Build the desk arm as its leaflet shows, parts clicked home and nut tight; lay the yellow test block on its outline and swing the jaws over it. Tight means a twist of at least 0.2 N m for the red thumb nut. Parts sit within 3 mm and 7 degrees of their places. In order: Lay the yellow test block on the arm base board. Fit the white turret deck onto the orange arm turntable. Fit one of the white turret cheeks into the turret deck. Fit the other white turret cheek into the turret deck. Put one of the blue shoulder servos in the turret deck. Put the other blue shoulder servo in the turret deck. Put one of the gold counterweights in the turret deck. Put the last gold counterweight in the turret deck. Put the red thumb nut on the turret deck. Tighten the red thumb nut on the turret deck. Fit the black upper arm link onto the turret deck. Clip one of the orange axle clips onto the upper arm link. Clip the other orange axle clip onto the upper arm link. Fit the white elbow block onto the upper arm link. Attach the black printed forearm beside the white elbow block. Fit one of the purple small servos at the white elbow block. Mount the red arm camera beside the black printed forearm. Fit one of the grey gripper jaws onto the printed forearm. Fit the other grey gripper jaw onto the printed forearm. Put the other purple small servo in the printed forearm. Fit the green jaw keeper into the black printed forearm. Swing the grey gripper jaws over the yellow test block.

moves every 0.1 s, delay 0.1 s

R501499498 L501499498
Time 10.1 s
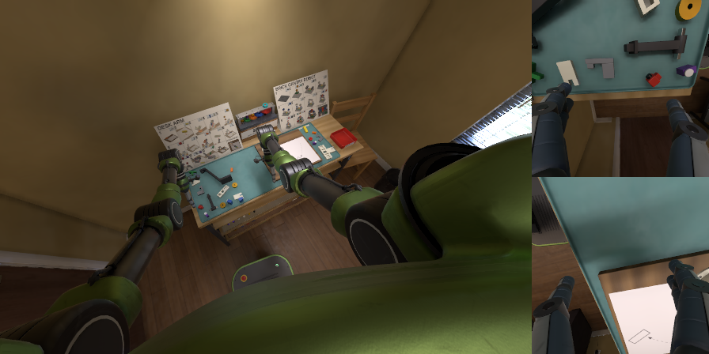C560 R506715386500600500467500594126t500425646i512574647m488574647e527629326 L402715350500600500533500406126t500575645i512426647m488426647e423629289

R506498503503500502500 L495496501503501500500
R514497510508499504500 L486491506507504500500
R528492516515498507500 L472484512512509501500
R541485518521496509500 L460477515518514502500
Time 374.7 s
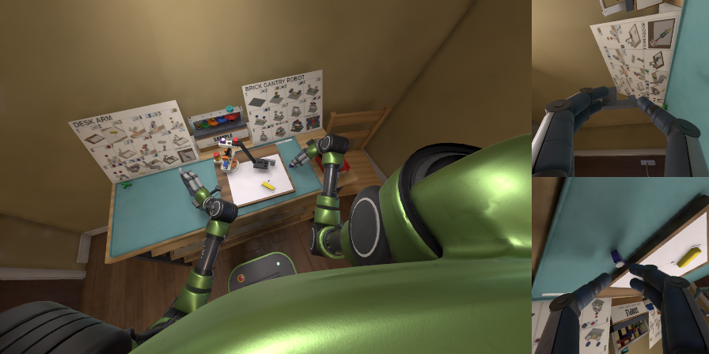C560 R537677377440580504461474412025t500478646i512520647m488520647e551655278 L423655340434490575466593483042t500532646i512476646m488468647e442655219

L561495515458534524500t500495499i500499500
L562494516458535524500t500496499i500498500m500507499
L563494516459535524500t500497499m500507499
L564494517459536523500i500498500
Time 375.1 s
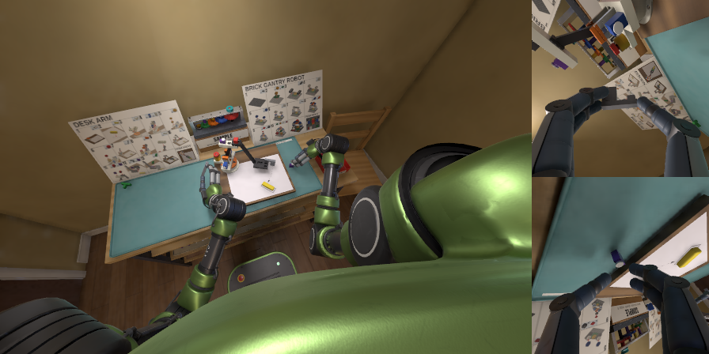C560 R537677377440580504461474412025t500478646i512520647m488520647e551655278 L445654346468520593432563463043t500532645i512475646m488468647e443656224

L565494518460537523500t500495499i500501500m500509498
L567494519460537523500t500492499i500503500m500511498
L570496520461538524500t500490498i500504499m500512497
L573498522461538524500
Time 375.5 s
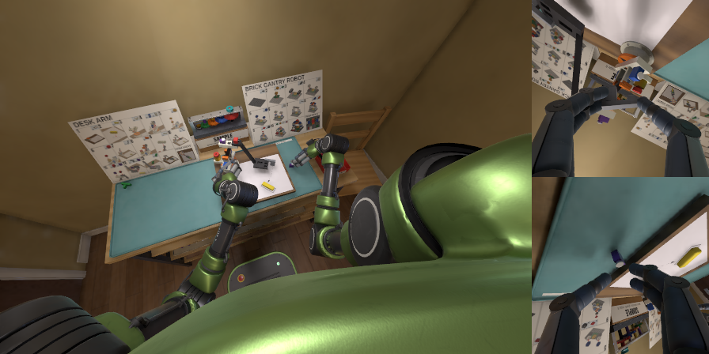C560 R537677377440580504461474412025t500478646i512520647m488520647e551655278 L464653351492550586410533472042t500532645i512476646m488468647e448655235

L577504523461539524500t500493499i500501500m500510498
L579509524462539523500t500495499i500499500m500509498
L576515522466536521500t500496500i500498501m500509499
L567520519472531517500t500497500i500497501m500508499
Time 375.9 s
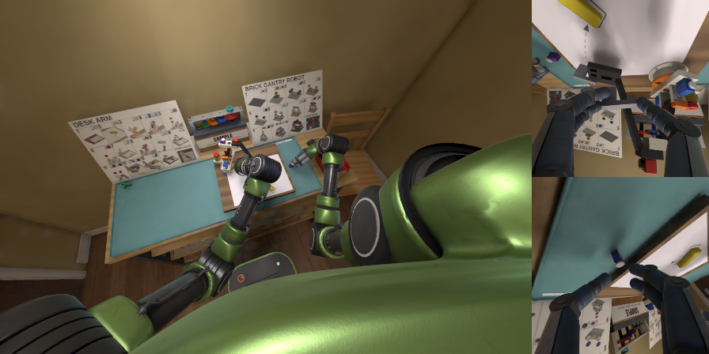C560 R537677377440580504461474412025t500478646i512520647m488520647e551655278 L488656358505581559400503504041t500531645i512478645m488468647e461650256

L547524512481521512500
L527526506489513506500
L511521501i500499500m500507499
hold
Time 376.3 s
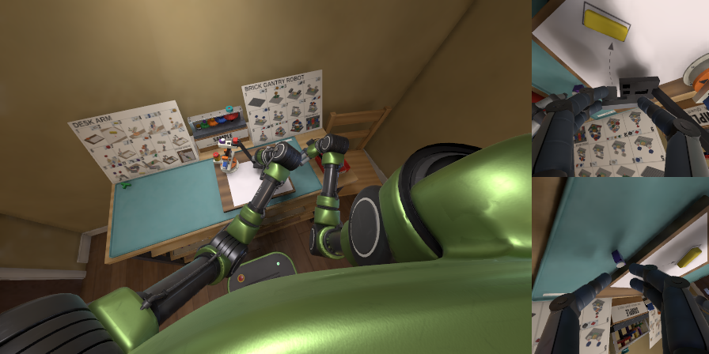C560 R537677377439580504461474412025t500478646i512520647m488520647e550655278 L502664362505592539404493528043t500532646i512475646m488468647e471643267

hold
hold
R500499499 Lt500495499m500508498
hold
